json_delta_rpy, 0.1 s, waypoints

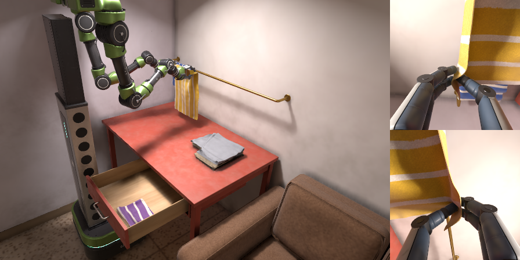R 680 -74 1225, 100 8 -2, 2 1 100, 0, tips 0 -4 141, 12 5 144, -12 5 144. L 663 154 1225, 100 7 -2, -2 0 -100, 0, tips 0 7 147, 12 -5 148, -12 -5 148. Base. Camera -394 -1556 1747, 53 70 -47, 81 -58 4

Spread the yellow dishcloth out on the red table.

{"right": {"position": {"x": 0.0, "y": 0.0, "z": -30.0}, "rotation": {"roll": 0.0, "pitch": -0.2, "yaw": 0.0}, "thumb": {"thumb_x": 0.0, "thumb_y": 13.2, "thumb_z": -7.0}, "index": {"index_x": 0.0, "index_y": -11.3, "index_z": -5.6}, "middle": {"middle_x": 0.0, "middle_y": -12.4, "middle_z": -5.6}}, "left": {"position": {"x": 0.0, "y": 0.0, "z": -30.0}, "rotation": {"roll": 0.0, "pitch": 0.1, "yaw": 0.0}, "thumb": {"thumb_x": 0.0, "thumb_y": -27.3, "thumb_z": -16.6}, "index": {"index_x": 0.0, "index_y": 21.2, "index_z": -11.0}, "middle": {"middle_x": 0.0, "middle_y": 21.7, "middle_z": -11.2}}, "base": {"forward": -0.4, "left": 0.9, "turn_left": 0.0}}
